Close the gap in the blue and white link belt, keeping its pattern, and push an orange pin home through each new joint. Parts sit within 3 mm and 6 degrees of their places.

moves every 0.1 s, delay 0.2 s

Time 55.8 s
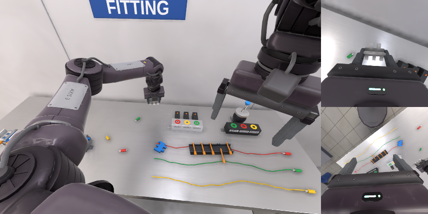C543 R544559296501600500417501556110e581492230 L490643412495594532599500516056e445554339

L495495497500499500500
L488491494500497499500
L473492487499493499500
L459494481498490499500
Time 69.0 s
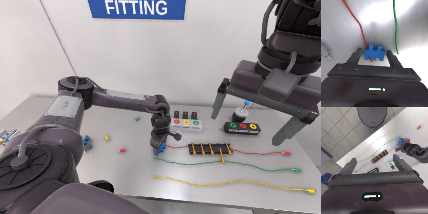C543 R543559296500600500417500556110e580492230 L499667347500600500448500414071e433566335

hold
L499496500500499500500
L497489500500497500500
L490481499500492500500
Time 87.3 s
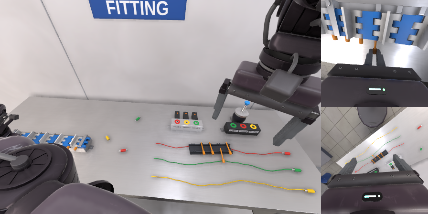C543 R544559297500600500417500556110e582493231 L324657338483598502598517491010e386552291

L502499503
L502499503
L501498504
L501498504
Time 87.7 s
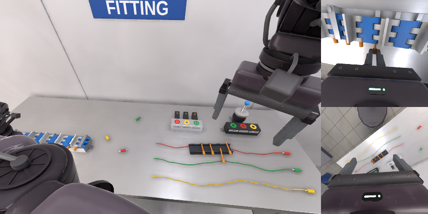C543 R544559297500600500417500556110e582493231 L324657340483598502598518491010e387552293

L502499504
L502499503
L502498503
L502498504
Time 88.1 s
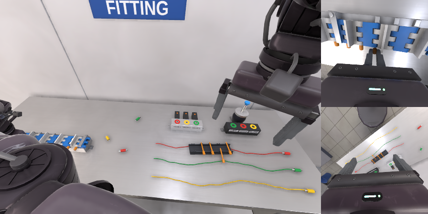C543 R544559297500600500417500556110e582493231 L324657343483598502598517491010e388553296

L501499503
hold
hold
hold
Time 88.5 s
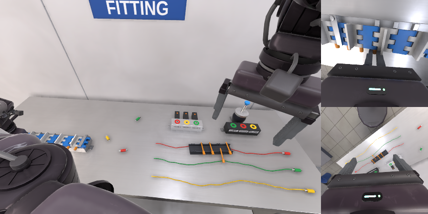C543 R544559297500600500417500556110e582493231 L324657345483598501598517491010e389554298

L502499500500501500511
hold
L502499500501500500500
hold
hold
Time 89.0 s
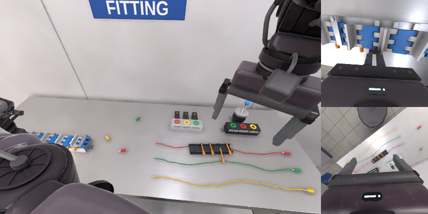C543 R544559297500600500417500556110e582493231 L324657345482598501598517491010e389554299

hold
L502497499
L502490498
L502480497500500500506
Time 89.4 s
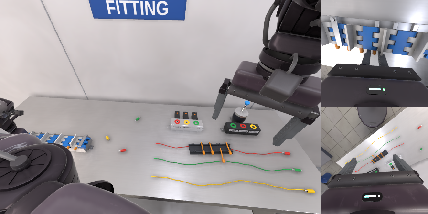C543 R544559297500600500417500556110e582493231 L324657345482598501598518491021e389554298

L503467494
L508462493
L523471494500500499500
L539485497e493489475
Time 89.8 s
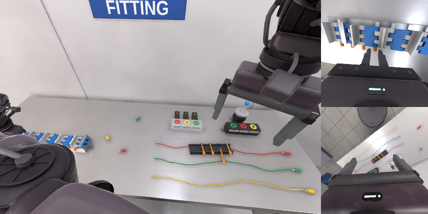C543 R544559297500600500417501556110e582493230 L325649344482598501598518491021e388550293

L552493499500499499500e493496472
L561496499500499498500
L564497499500499498500
L564498498500499498500
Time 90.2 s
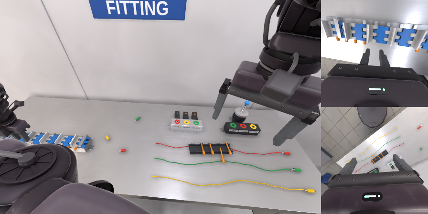C543 R544559297500600500417500556110e582493231 L340641344483599501598517491027e384544281

L564498496500499498500
L564498496500499498500
L564499496500499498500
L563500496500499498500e502497510
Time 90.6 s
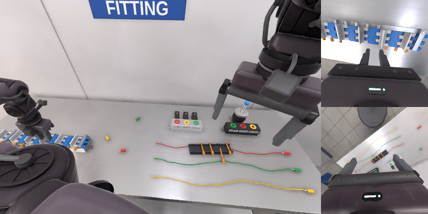C543 R544559297500600500417500556110e582493231 L368640343485599501599515493027e383543274

L563500496e504493518
L564500496499499498500e504496522
L564500496e505498526
L563501495500499498500e507507530
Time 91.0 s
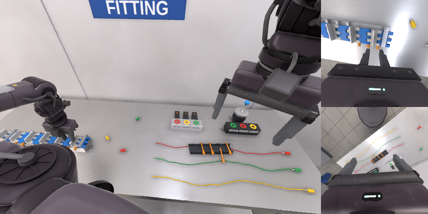C543 R544559297500600500417500556110e582493231 L396639342487599501599513494027e383541277

L563502495500499498500e507517532
L563501497500499498500
L563501496500499498500
L560502496500500498500
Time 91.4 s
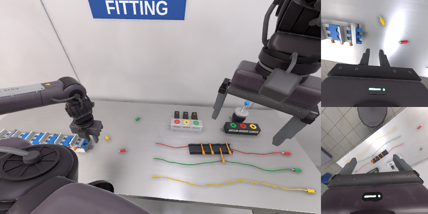C543 R544559297500600500417500556110e581493231 L424640341489599501599511495027e386544289

L547501497
L531500497500499499500
L523500497
L523501497500500499500
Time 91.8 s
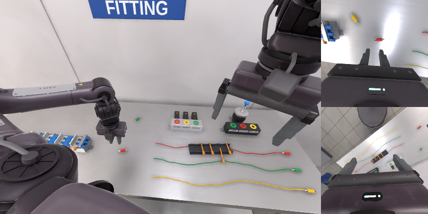C543 R544559297500600500417500556110e581493231 L449641339492600501600508496027e393552306

L524501497500500499500
Re499501502 L534500498e523502526
L551501498500499499500e537500537
L567500498500499499500e554494548
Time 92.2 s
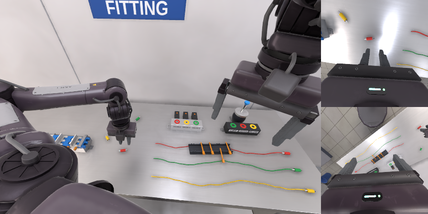C543 R544559297500600500417500556110e581493231 L460642339493600500600507497027e399556314

Re499500502 L567501497500500499500e559486542
L564503495500499498500e560482532
L563502495e565478526
L561501495e564484520
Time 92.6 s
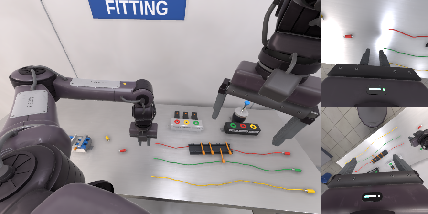C543 R544559297500600500417500556110e581493231 L484643338494600500600505497027e419553330

L562502496500500498500e561495513
L564505496500499497500e559503507
L564505496e559507502
L563504496e559506497
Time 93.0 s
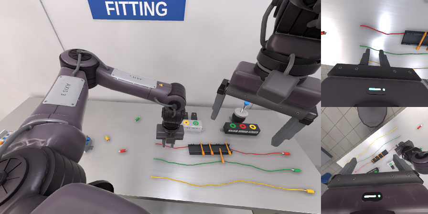C543 R543559297500600500417500556110e581493231 L512645337496600500600504499027e447547339

L563506495500499498500e560507491
L556508495
L546510496
L529515497500500499500
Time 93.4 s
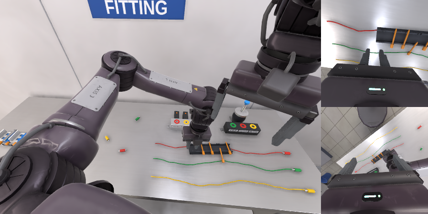C543 R543559296500600500417501556110e580492230 L540647336498600500600502500027e473549338

L512518499
L501515500
L498506500501500499500
hold
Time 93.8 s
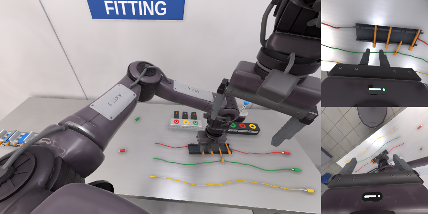C543 R543559296500600500417500556110e579492231 L553654335499600499600501501027e486554333

hold
hold
hold
hold
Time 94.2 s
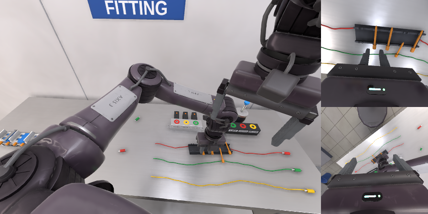C543 R543559296500600500417500556110e580492230 L554656335500600500600500501027e486555333

hold
L499500499
L498500499
L497500499
hold
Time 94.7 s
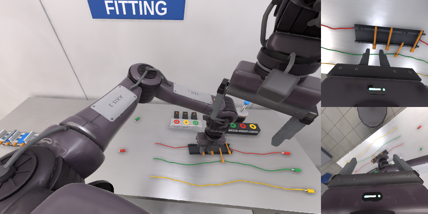C543 R543559296500600500417500556110e580492231 L554656335500600500600500501027e486555333

hold
hold
L500506499
L500512499
L499515499
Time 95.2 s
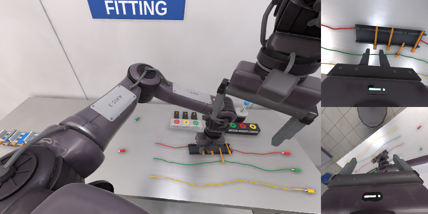C543 R543559296500600500417500556110e580492231 L553656335500600500600500501027e486555333

L499514500500500500473
L499508499
hold
hold
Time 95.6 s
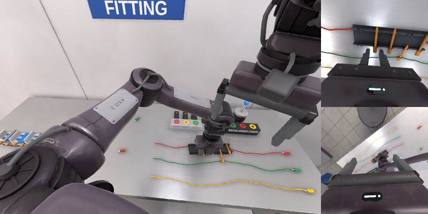C543 R543559296500600500417500556110e580492231 L553662335500600500600500501027e487559333

hold
hold
L499498499
L499491499
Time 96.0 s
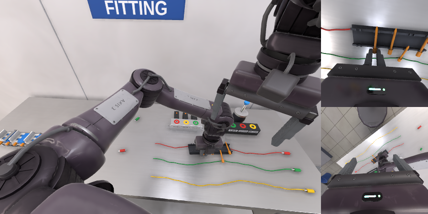C543 R543559296500600500417500556110e580492231 L553663335500600500600500501010e487559333

L495483499
L480480498
L464483498500501500500
L449486498
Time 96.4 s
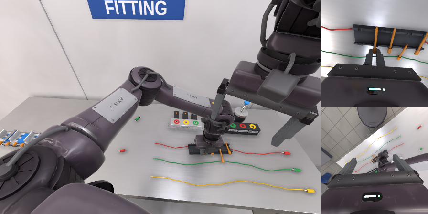C543 R543559296500600500417500556110e580492230 L552659335500600500600500501010e485557333

L439488497e444489511
L435490497500501500500e441489506
L436492496e440492501
L436494496e439496495
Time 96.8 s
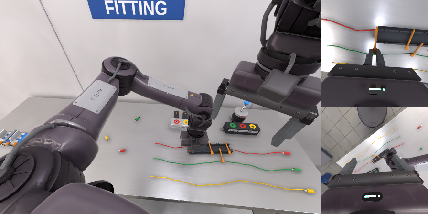C543 R543559296500600500417500556110e580492230 L532653334500600500600500500010e464552339

L436494496500501501500e438498489
L437495496e439499483
L437495497500501500500e438500475
L436495497e436505466
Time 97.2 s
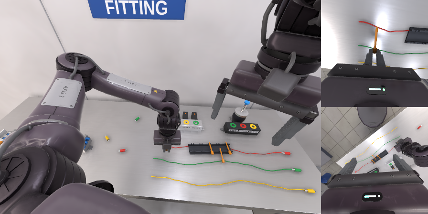C543 R543559296500600500417500556110e580492230 L503649333500600500600500498010e436549337

L436495496
L436495496500501501500
L436496496
L437496496e456513439
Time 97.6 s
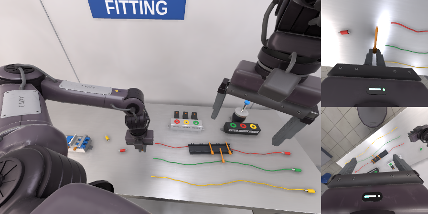C543 R543559296500600500417500556110e581492230 L475647333501600500600499497010e407552322

L437496496500500500500e467500440
L435496496e475485445
L435496497500501501500e484474450
L436495497e491473458
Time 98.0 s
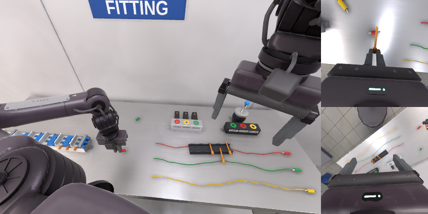C543 R544559297500600500417500556110e581493231 L448646331501600500600499496010e387557294

L436496498e495480462
L436497497501501500500e497487464
L436497496e499491470
L436498496500501500500e500492479
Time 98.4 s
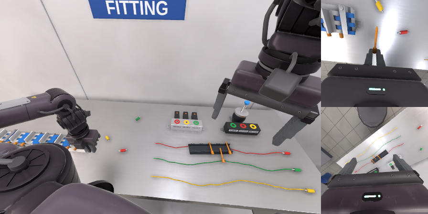C543 R544559297500600500417500556110e581493231 L419644331500600499600500495010e382546274

L436498496e501494488
L437499497500501501500e501494496
L437500497e501495502
L437501496500501501500e500499507
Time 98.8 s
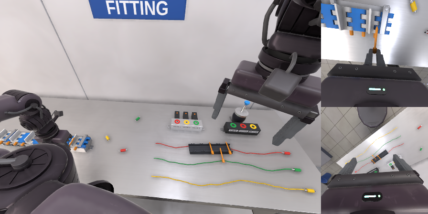C543 R544559297500600500417500556110e581493231 L390644330501600500600499494010e382542264

L437503496e499503512
L437507496501501500500
L439511497
L443513497
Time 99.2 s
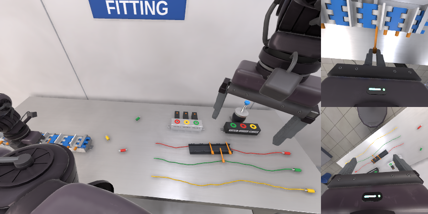C543 R544559297500600500417500556110e582493231 L362645329501600499600499493010e382542266

L450514497500501501500
L467516498
L485517499
L496512499
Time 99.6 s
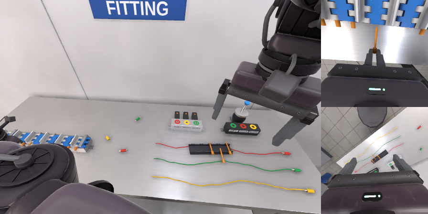C543 R544559297500600500417500556110e582493231 L337651328501600500600499491010e383546279

L500505498
hold
L502501498
hold
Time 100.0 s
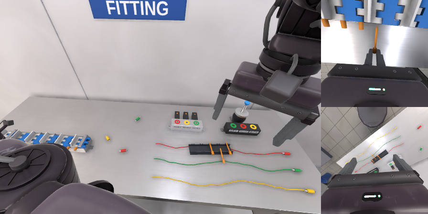C543 R544559297500600500417500556110e582493231 L332657328500600500600500491010e384550284

hold
hold
hold
hold
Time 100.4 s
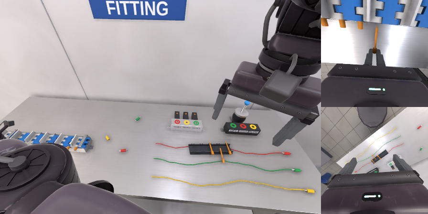C543 R544559297500600500417500556110e582493231 L333657328500600500600500491010e384550284

hold
L501498498
L502498498
hold
hold
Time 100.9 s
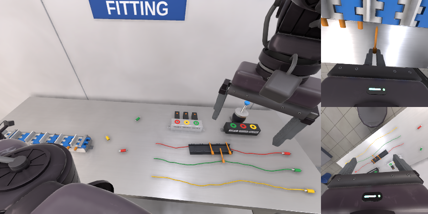C543 R544559297500600500417500556110e582493231 L333657328500600500600500491010e384550284

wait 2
L501499500
L501499502
L502499504
L502499504
L501499504
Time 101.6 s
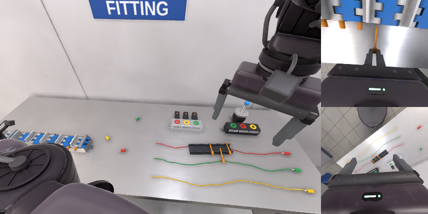C543 R544559297500600500417500556110e582493231 L333657328500600500600500491010e384550284

L501499503
L501498504
L501498504
L501499504
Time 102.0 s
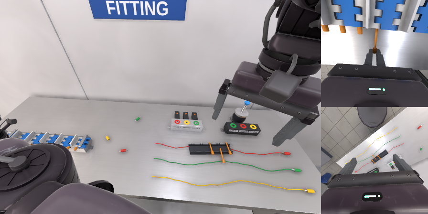C543 R544559297500600500417500556110e582493231 L333657331500600500600500491010e385551286

L501499504
L502499504
L502499503
L501499503
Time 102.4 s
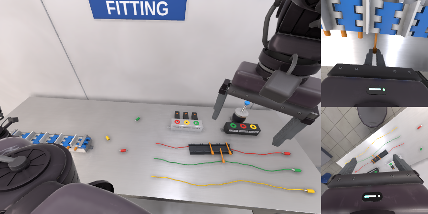C543 R544559297500600500417500556110e582493231 L333657333501600500600499491010e385552288

L501498503500499500500
L501498504
L502499504
L502499504
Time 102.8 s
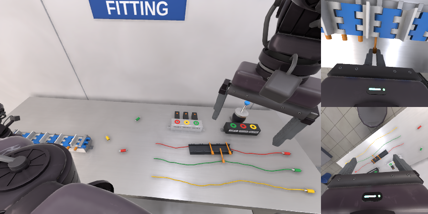C543 R544559297500600500417500556110e582493231 L334657335500600500600500491010e386552290

L501499504
L501499504
L502498503
L502498503
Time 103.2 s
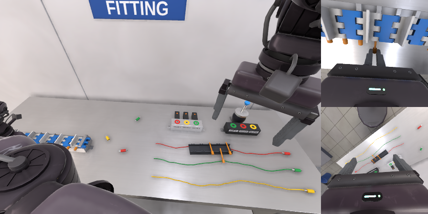C543 R544559297500600500417500556110e582493231 L334657338500600500600500492010e387553293

L501499503
L501499504
L502499504
L502498503
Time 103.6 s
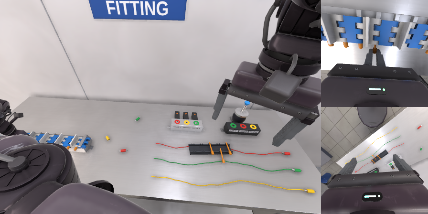C543 R544559297500600500417500556110e582493231 L334657340500600500600499492010e388554295

L502499504
L501499503
L501499503
hold
